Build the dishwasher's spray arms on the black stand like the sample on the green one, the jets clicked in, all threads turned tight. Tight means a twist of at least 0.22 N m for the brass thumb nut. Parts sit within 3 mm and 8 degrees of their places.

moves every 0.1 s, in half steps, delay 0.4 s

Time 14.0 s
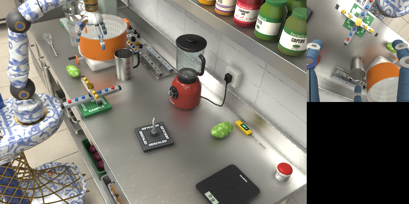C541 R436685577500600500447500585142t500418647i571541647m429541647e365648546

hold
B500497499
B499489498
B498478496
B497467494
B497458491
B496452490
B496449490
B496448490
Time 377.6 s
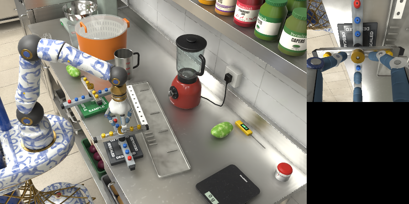C541 R470734484500600500598500479051t500467646i529517647m471517646e393649496

R540560416500456500500
R532560434499464499500
R525550450499474499500
R517534466499482499500
R511524477499488499500
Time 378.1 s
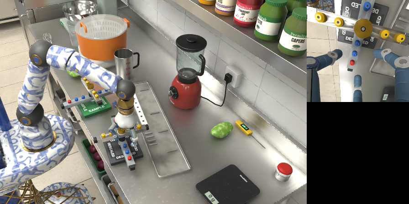C541 R478739466499600501600501509070t500456646i537521647m462521646e405654491

R505512488499492499500
R502504496
hold
hold
R501516501
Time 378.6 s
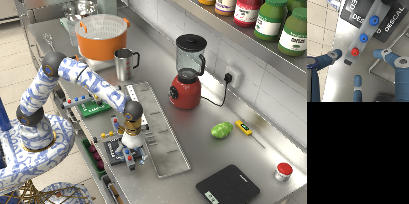C541 R484750454499600500595500531071t500456646i538521647m462521646e415660485

R501532501
R500536500
R500526500
R503514503
R508504503
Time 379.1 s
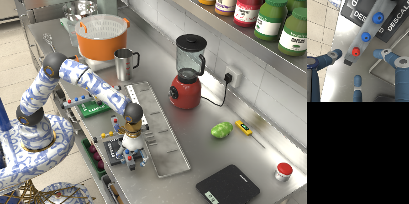C541 R484753453500600500594500533071t500456646i538521647m462521646e416660485

R511500503
R508500503
R505500503
hold
hold
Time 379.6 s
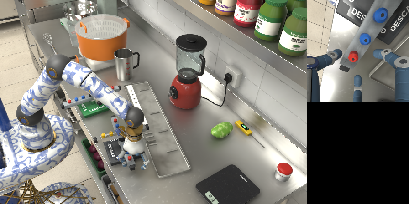C541 R485758453500600500594500533071t500456646i538521647m462521646e418662484

Rt500501500
hold
R503500500
R504500502t500502500
R504500502
R504500502
hold
Rt500503500
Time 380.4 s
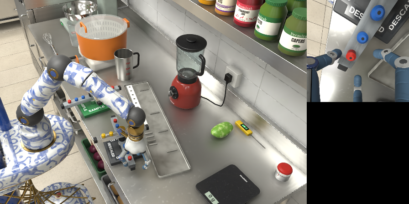C541 R486758454500600500594500533071t500455647i538521647m462521646e419662484

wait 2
R492500497t500504500
R485498495
R486498496t500503499
R493500498t500500499
Rt500498500
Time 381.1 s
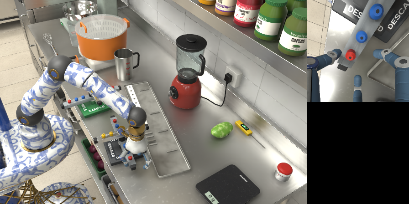C541 R487758454500600500594500533072t500455647i538521647m462521646e420663484

hold
R500496500t500502500i497499500m502499500
R500478500t500508500i493496500m507496500
R500456503t500504499i495497499m505497499
R492432518501502499500t500516496i480488493m520488494
